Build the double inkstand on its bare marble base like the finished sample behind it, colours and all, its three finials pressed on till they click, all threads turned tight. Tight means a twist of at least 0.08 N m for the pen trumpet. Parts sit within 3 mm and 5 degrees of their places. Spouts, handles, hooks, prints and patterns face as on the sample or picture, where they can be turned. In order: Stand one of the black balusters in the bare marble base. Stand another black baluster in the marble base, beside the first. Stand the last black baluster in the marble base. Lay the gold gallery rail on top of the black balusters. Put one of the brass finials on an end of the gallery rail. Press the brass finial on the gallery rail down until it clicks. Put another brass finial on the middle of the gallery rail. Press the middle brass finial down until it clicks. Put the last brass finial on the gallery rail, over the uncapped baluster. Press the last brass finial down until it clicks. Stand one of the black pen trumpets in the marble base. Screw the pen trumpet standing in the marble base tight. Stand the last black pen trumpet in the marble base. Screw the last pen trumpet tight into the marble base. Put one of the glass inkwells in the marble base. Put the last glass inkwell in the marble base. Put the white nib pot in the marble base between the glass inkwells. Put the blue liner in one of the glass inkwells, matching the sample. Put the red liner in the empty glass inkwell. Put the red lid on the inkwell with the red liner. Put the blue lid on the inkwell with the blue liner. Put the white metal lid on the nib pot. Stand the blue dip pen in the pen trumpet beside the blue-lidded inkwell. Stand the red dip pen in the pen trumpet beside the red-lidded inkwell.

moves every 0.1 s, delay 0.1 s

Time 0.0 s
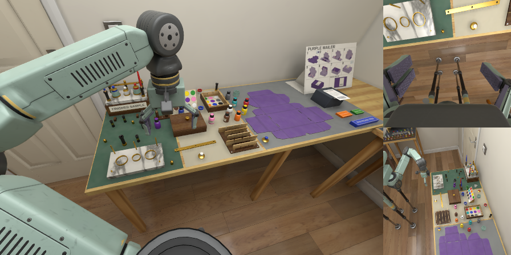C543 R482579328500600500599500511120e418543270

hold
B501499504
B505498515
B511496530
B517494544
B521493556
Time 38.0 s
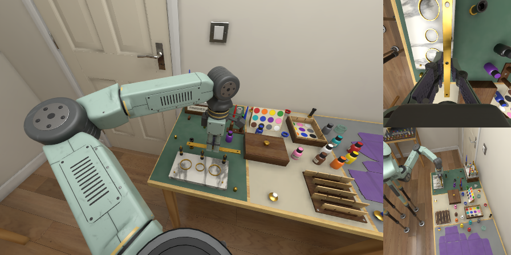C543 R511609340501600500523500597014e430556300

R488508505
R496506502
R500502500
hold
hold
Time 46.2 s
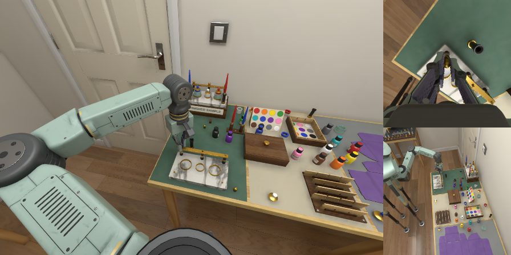C543 R487617346499600502585500552010e418563287

hold
hold
R500501500500500500510
hold
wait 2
R500498500
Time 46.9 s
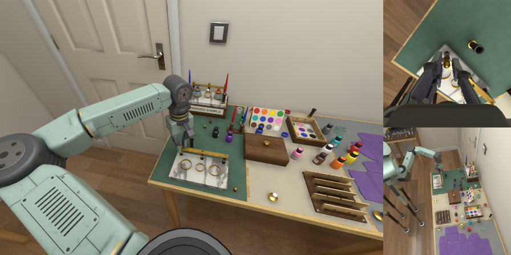C543 R487617346499600502585500552021e418564287

R500494500
R500490500499500500500
R500488499499500499500
R500489500499500499500
R500493500
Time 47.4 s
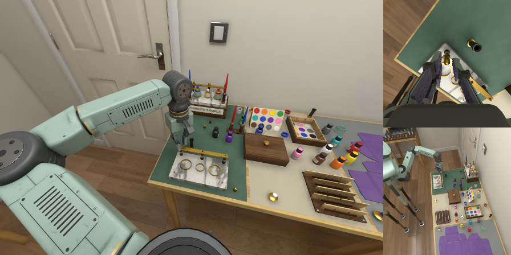C543 R487613346500600501585500552021e419562287

hold
hold
R500500500500500500479
hold
hold
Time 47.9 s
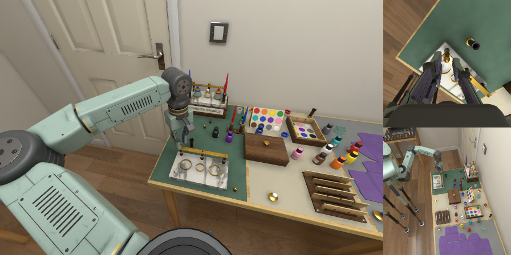C543 R487612346500600500585500552013e419561287

hold
hold
hold
R499501500
R497503499
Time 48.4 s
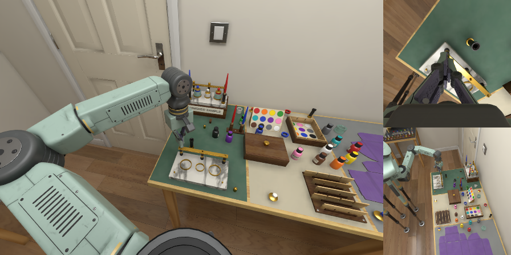C543 R487612346500600500585500552000e419561287

R495506497
R496509497
R498511499
R499516500499500500500
R499519500
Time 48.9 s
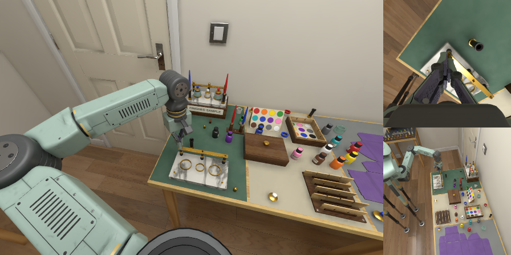C543 R485614346500600501585499552000e418563286

R498520499
hold
hold
R498512499
R499503500
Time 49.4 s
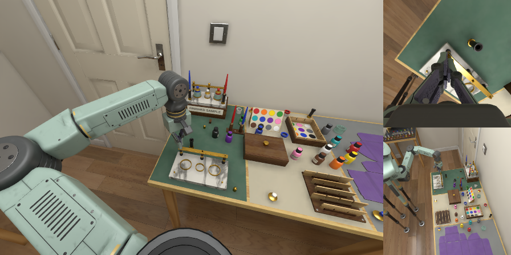C543 R485614346501600502585498552000e417563286

R500492502
R503481506499500501527
R511476519
R520480532
R525489540
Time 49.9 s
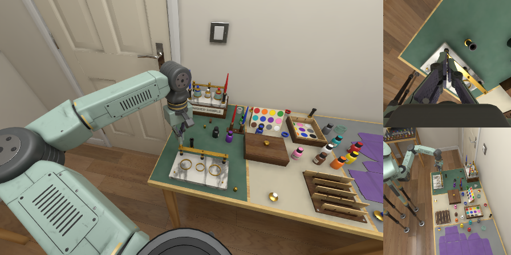C543 R490605353500600500585500552011e424558293

R526494543
R527497545
R528501546
R528506546
R527510545
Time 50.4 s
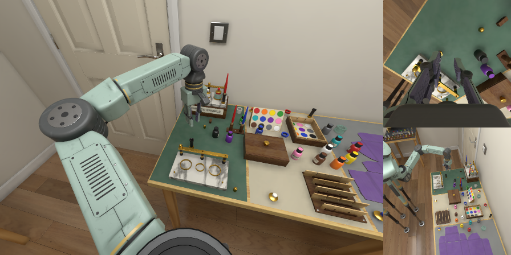C543 R504604376500600499585500552027e442557312

R525519541
R522528536
R516536527
R510540518
R504533509
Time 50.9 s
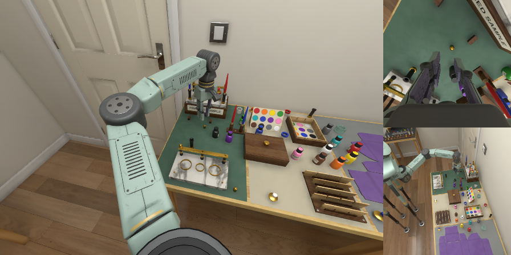C543 R514619392500600499585501552027e457565323

R501523503
R500511500
hold
hold
R500500500
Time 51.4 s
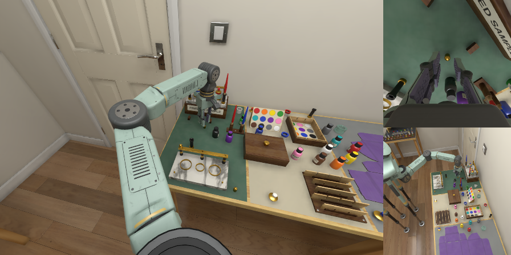C543 R514625393500600500585500552027e457568323

R500502500
R501509499
R501517499
R501519499
R500517500
R500510500
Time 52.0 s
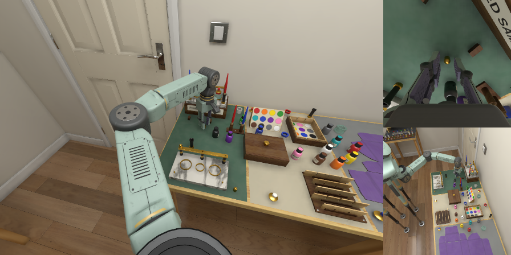C543 R515632393500600500585500552027e456572323

hold
hold
R500500500500500500473
hold
hold
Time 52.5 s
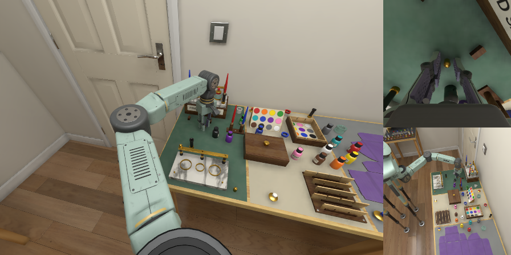C543 R515633393500600500585500552015e456572323

hold
hold
hold
hold
hold
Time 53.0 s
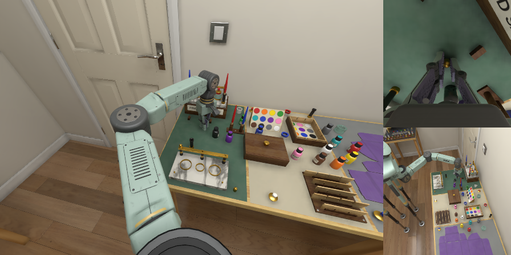C543 R515633393500600500585500552011e456572323

R500499500
R500491499
R499481497
R498471486500498500500
R497466474500494500500
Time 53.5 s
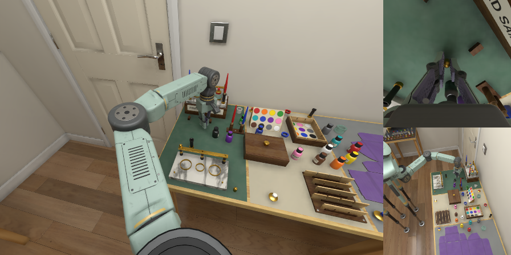C543 R514625389500600500584500554011e455569322

R495468461500489500500
R494473452499484500500
R494480446499481500500
R494484445499481500500
R494487445498481500500
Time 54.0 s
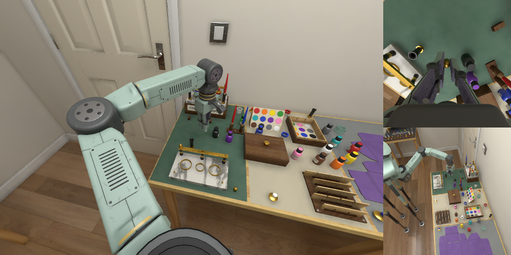C543 R511613366500600501567499574011e440559310

R493488445498482499500
R494492450499485499500
R495496457499489500500
R497502470
R499506484498498500500
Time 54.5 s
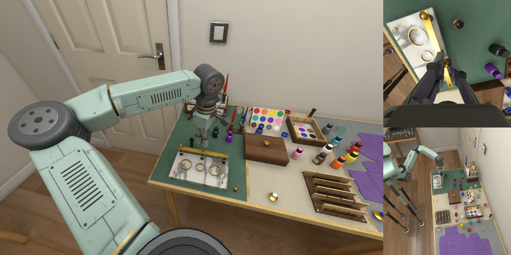C543 R508610342500600501548500588011e429554298

R500506494
hold
hold
hold
R501505500501500500500
R501509500
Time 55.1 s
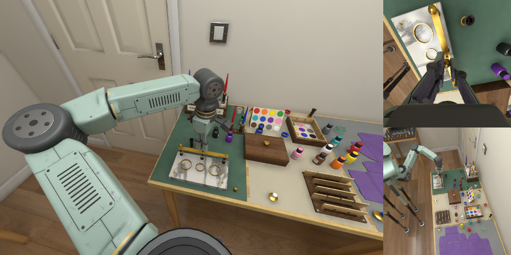C543 R508612341500600500548500588011e429555298

R501510500501500500500
R500509500
R500508500
R500507500
hold
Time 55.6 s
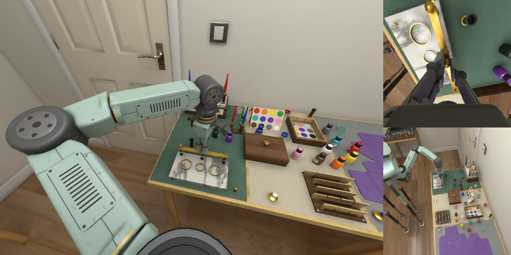C543 R509616341500600501548499588011e428557298

hold
hold
R500500500500500500510
hold
hold
